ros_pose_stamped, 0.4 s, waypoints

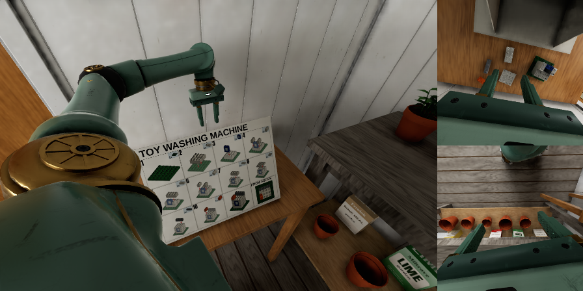R 431 -227 1017, 0 0 -100, 0 100 0, 110. L 422 550 965, -3 -16 -99, -97 23 -1, 46. Base. Head 55 42. Camera 128 69 1348, 43 61 -67, 82 -57 0
right_pose: {position: {x: 0.4310, y: -0.2268, z: 1.0166}, orientation: {x: 0.000, y: -1.000, z: 0.000, w: 0.001}}
right_gripper: {position: 0.1100}
left_pose: {position: {x: 0.4219, y: 0.5499, z: 0.9648}, orientation: {x: 0.617, y: -0.782, z: 0.056, w: 0.062}}
left_gripper: {position: 0.0465}
base: {forward: 0.0000, left: 0.0000, turn_left: 0.000}
head: {pan: 0.959, tilt: 0.732}

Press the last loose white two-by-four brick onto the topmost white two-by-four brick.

right_pose: {position: {x: 0.4302, y: -0.2271, z: 1.0169}, orientation: {x: 0.000, y: -1.000, z: 0.000, w: 0.000}}
left_pose: {position: {x: 0.4213, y: 0.5497, z: 0.9653}, orientation: {x: 0.617, y: -0.782, z: 0.056, w: 0.061}}
base: {forward: 0.0436, left: -0.0100, turn_left: 0.000}
